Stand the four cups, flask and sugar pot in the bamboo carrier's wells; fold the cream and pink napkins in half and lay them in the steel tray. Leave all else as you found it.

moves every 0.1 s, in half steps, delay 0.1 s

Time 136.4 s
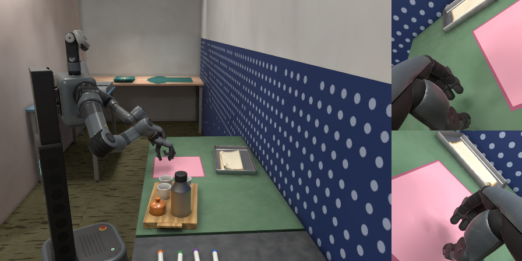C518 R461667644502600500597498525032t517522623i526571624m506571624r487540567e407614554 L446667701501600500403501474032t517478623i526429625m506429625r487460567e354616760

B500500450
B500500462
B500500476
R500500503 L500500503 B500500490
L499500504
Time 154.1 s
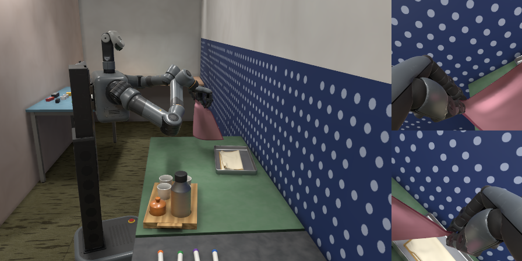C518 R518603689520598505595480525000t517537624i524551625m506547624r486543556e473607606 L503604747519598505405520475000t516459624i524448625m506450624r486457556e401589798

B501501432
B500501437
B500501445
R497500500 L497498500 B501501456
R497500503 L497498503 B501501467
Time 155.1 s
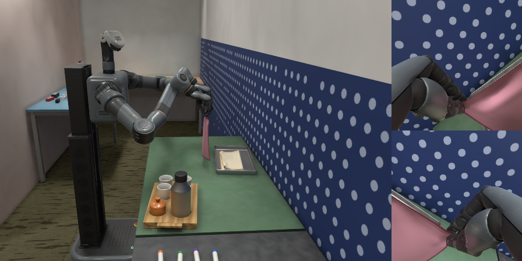C518 R516603646520598499598480497000t517537624i524551625m506546624r486543556e446607577 L519604705520598499402520504000t515459624i524448625m506449625r486457556e439589782

hold
hold
B500500500
hold
hold
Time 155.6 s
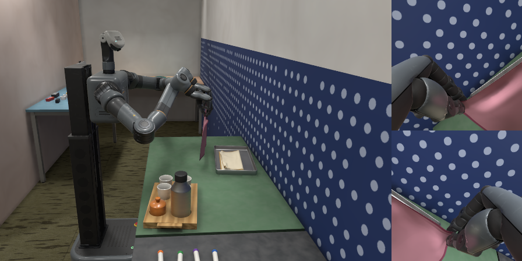C518 R516603646521598499598479497000t517537624i524551625m506546624r486543556e446607577 L519604706520598499402520504000t515459624i524448625m506449625r486457556e439589782

hold
hold
hold
hold
hold
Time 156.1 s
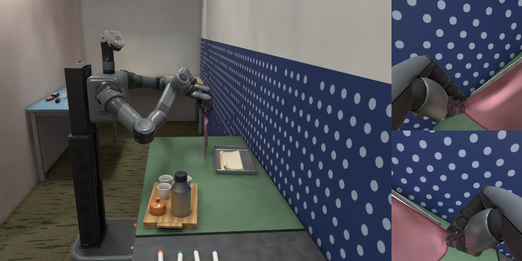C518 R516603646521598499598479497000t517537624i524551625m506546624r486543556e446607577 L519604706520598499402520504000t515459624i524448625m506449625r486457556e439589782

hold
hold
hold
hold
hold
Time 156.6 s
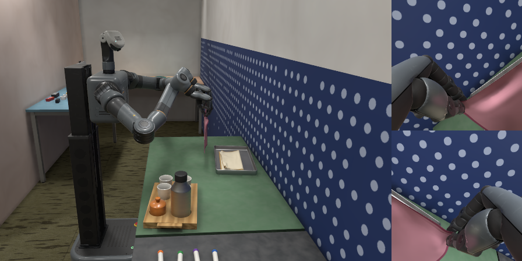C518 R516603646521598499598479497000t517537624i524551625m506546624r486543556e446607577 L518604706520598499402520504000t515459624i524448625m506449625r486457556e439589782

hold
hold
hold
R501510501 L499510501
R501524504 L500522503
R504538507500498500500 L502536507500498500500
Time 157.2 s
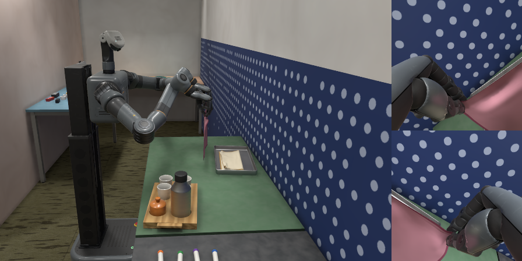C518 R517604646521598499598479497000t517537624i524551625m506546624r486543556e446607577 L518605706520598499402520504000t515459624i524448625m506449625r486457556e439589782

R509546508 L503544508500496500500
R516542507500498500500 L510542507
R523536505500498500500 L520536505
R538524504 L537524502
R552514500 L550514500
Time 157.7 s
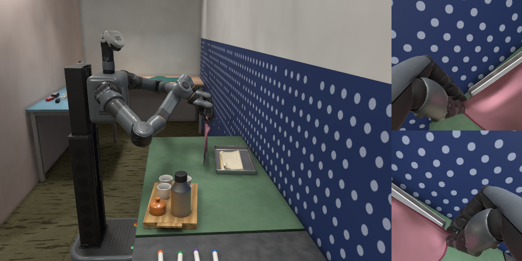C518 R520614648520598499598480499000t517537624i524551625m506546624r486543556e444611578 L521615707520598500402520502000t515459624i524448625m506449625r486457556e437594782

R564508500501500499500 L562508499501498499500
R566506500 L568506499e529494473
R569504500 L571504499499500499500
R569502500 L569502500
R569504500e527480524 L569502500
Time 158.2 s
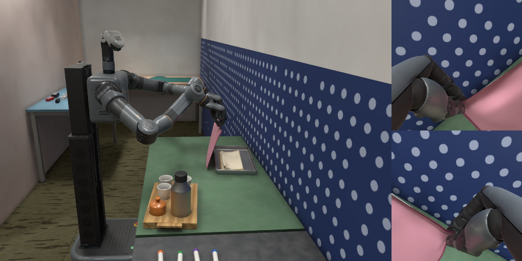C518 R537617648520598500598480499000t517537624i524551625m506546624r486543556e449609583 L538618707520598500402520501000t515459624i524448625m506449625r486457556e444594775

R569506500 L571504499
R571504499 L571504499
R569504500 L569504500
R565506499 L565506502500500497500
R557510499500500497500 L558510500501500496500
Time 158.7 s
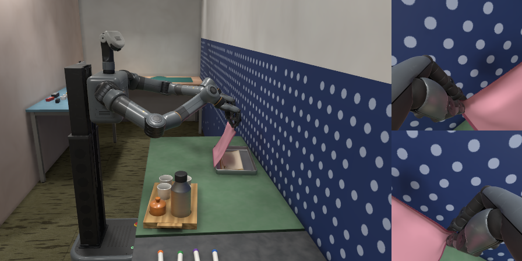C518 R556618648520598500598480499000t517537624i524551625m506546624r486543556e457604592 L557619707520598499402520501000t515459624i524448625m506449625r486457556e453592764

R544518501500500492500 L545518499500500492500
R533528501501500487500 L532526498498500487500
R527540501501500484500 L527538501500500483500e498520490
R528546499500500480500 L528544499501500482500e498522487
R532552498500500477500 L533554501500498480500
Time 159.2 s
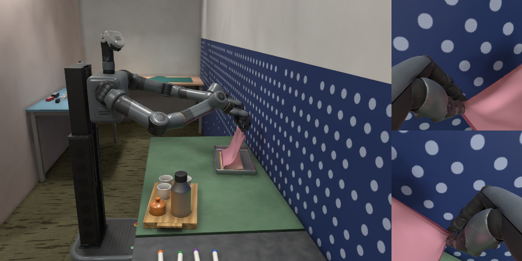C518 R568625648528596500596472499000t517537624i524551625m506546624r486543556e459605597 L569625707528596499404528501000t515459624i524448625m506449624r486457556e456594756

R535560498500502477500 L535560501500498477500
R537558499501502476500 L537558499500500475500
R533556501500500477500 L534556499500500477500
R528550499500500480500 L528550499500500480500
R523542500500500483500 L523542500498500482500
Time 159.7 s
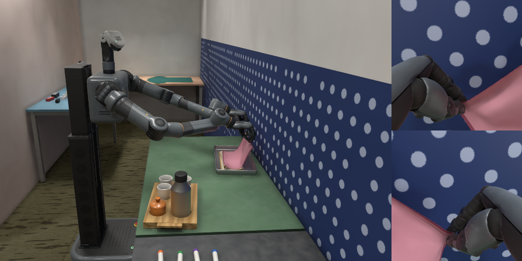C518 R579640648547588499588453499000t517537624i524550625m506546624r486543556e457612603 L579640707546589500411546501000t515459624i524449625m506449624r486457556e455605748

R514540500501500487500 L514540500500500486500
R503538500501500490500 L503536500500500492500
R484536499500500497500 L484534502500500497500
R467534499500500503500e483518478 L468534502500500503500
R453534499500500506500 L452536501500500506500
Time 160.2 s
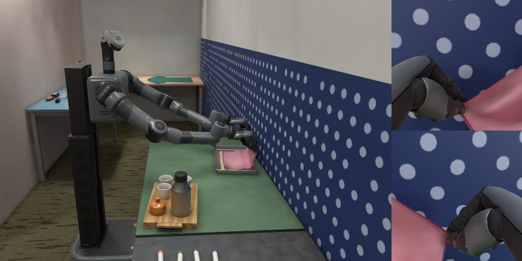C518 R581651648555584499584445499000t517537624i524550625m506546624r486543556e454618608 L582651707555584500416555501000t515459624i524449625m506450624r486457556e453611740

R442540500502500510500 L442540500500500508500e473522549
R438544501500500511500 L438542501500500511500
R439544500499500513500 L438544501499500513500
R439544500499500513500 L439544500500500511500
R441542501500500511500 L442542500500500511500
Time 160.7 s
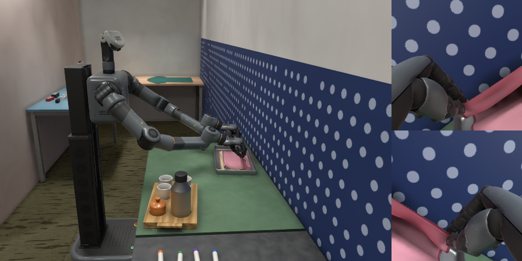C518 R566662648548588499588452499000t517537624i524550625m506546624r486543556e446624600 L566662707548588499412548500000t515459624i524449625m506449624r486457556e445618752

R448536500502500510500 L449538501500502511500
R456532499500500508500e480510481 L456532502500500508500
R469524501499500507500 L467524499500500506500
R477516500 L477516500500500506500
R487508502500498503500 L489508500
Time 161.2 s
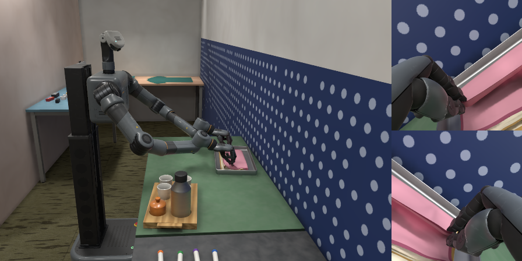C518 R552671648540592499592460499000t517537624i524550625m506546624r486543556e440628594 L553672707541591499409541501000t515459624i524449625m506449624r486457556e438623758

R496504499
hold
hold
R496498499 L496500501
R491498497m500496498 L490500502
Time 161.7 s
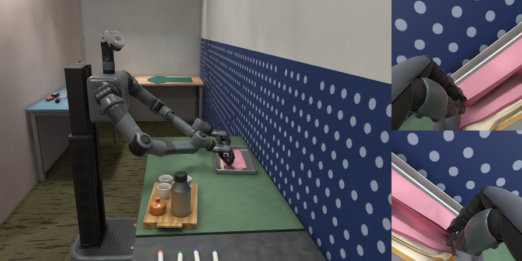C518 R551673648539592500592461499000t517537624i524550625m506546624r486543556e439629594 L552673707539592499408539501000t515459624i524449625m506449624r486457556e438623759

R489500497t500506497i500499499m500503499r500499502 L489498503t502495498i500501499m500499499r500501502e496496513
R490500496t500495499i501512501m500515500r500499505 L492498506t502508499i501487501m500488500r500502506
R496500496t500487500i501515500m500524502r500497507 Lt502518500i502482500m500481500r500501507
R499498496t500485501i502517501m500520501r500498507 L499500501t501519500i502483500m500482500r500500507
Ri501512499r500499505 L500498503t500512500i501490499m500490500r500501505
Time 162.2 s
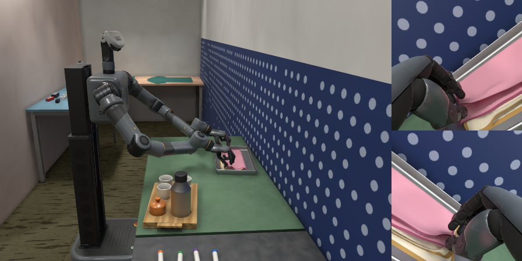C518 R549672647539592500592461499017t517529624i525562625m506565625r487540562e437629592 L550673708539592499408539501018t517470624i525435625m506435624r487459563e437622761

R499498499r500500503 L500496503
R500496497 L500496503
R500494497i500501500 L497496503
R493488499 L490488502
R483478500 L483478500
